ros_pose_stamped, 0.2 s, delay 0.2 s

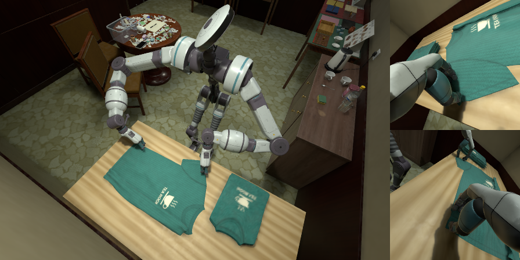R 588 -279 821, 0 -1 -100, 1 100 -1, 39, tips 22 31 152, 30 88 154, 6 93 153. L 493 219 820, 0 0 -100, -85 -53 0, 41, tips 21 -29 152, 30 -89 154, 6 -92 154. Base. Camera 985 370 2012, -51 -24 -83, -49 87 5
right_pose: {position: {x: 0.5880, y: -0.2787, z: 0.8209}, orientation: {x: 0.007, y: 1.000, z: -0.007, w: 0.002}}
right_gripper: {position: 0.0388}
right_thumb: {thumb_x: 0.0216, thumb_y: 0.0309, thumb_z: 0.1516}
right_index: {index_x: 0.0297, index_y: 0.0876, index_z: 0.1537}
right_middle: {middle_x: 0.0057, middle_y: 0.0925, middle_z: 0.1534}
left_pose: {position: {x: 0.4933, y: 0.2185, z: 0.8201}, orientation: {x: -0.874, y: 0.486, z: 0.002, w: 0.001}}
left_gripper: {position: 0.0410}
left_thumb: {thumb_x: 0.0212, thumb_y: -0.0293, thumb_z: 0.1520}
left_index: {index_x: 0.0298, index_y: -0.0890, index_z: 0.1540}
left_middle: {middle_x: 0.0059, middle_y: -0.0923, middle_z: 0.1537}
base: {forward: 0.0000, left: 0.0000, turn_left: 0.000}

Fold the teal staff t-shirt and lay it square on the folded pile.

right_pose: {position: {x: 0.5885, y: -0.2742, z: 0.8174}, orientation: {x: 0.006, y: 1.000, z: -0.008, w: 0.002}}
right_gripper: {position: 0.0000}
right_thumb: {thumb_x: 0.0236, thumb_y: 0.0549, thumb_z: 0.1466}
right_index: {index_x: 0.0298, index_y: 0.0685, index_z: 0.1503}
right_middle: {middle_x: 0.0057, middle_y: 0.0787, middle_z: 0.1511}
left_pose: {position: {x: 0.4983, y: 0.2212, z: 0.8172}, orientation: {x: -0.874, y: 0.487, z: 0.002, w: 0.002}}
left_gripper: {position: 0.0000}
left_thumb: {thumb_x: 0.0234, thumb_y: -0.0547, thumb_z: 0.1466}
left_index: {index_x: 0.0299, index_y: -0.0693, index_z: 0.1506}
left_middle: {middle_x: 0.0059, middle_y: -0.0782, middle_z: 0.1513}
base: {forward: 0.0000, left: 0.0002, turn_left: 0.000}
